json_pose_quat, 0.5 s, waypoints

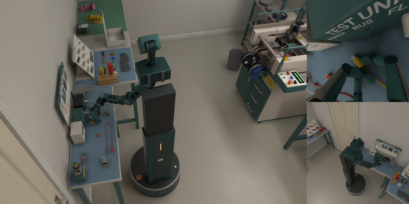R 242 490 871, -34 46 -82, 49 -66 -57, 27, tips 0 30 107, 15 9 136, -15 9 136. Base. Camera -1150 335 2606, 63 -18 -75, -29 -96 -1
{"arm": {"position": [0.242, 0.490, 0.871], "rotation": [0.283, -0.907, -0.298, 0.093], "gripper": 0.027, "thumb": [0.000, 0.030, 0.107], "index": [0.015, 0.009, 0.136], "middle": [-0.015, 0.009, 0.136]}, "base": [0.000, 0.000, 0.000]}

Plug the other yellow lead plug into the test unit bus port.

{"arm": {"position": [0.274, 0.504, 0.905], "rotation": [0.299, -0.949, -0.094, 0.030], "gripper": 0.012, "thumb": [0.000, 0.029, 0.107], "index": [-0.012, -0.007, 0.108], "middle": [0.012, -0.007, 0.109]}}
